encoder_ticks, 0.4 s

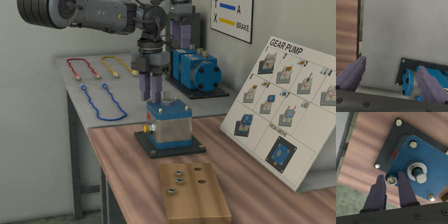R joints -4 -2 -46 85 37 -83 151, 305 5 122, 0 0 -100, 62 -78 0, 25. L joints 8 0 6 89 -3 -97 -2, 479 282 215, 0 0 -100, 0 100 0, 94. Torso joints 746. Base. Camera -37 -1259 500, 28 91 -31, 96 -29 0
2002,2022,1525,3020,2469,1108,3761,25,2140,2052,2112,3066,2010,939,2022,94,746,0,0,2048

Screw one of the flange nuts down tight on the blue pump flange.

2009,2060,1537,3042,2228,1093,3453,25,2139,2052,2112,3066,2010,939,2022,94,746,0,0,2048
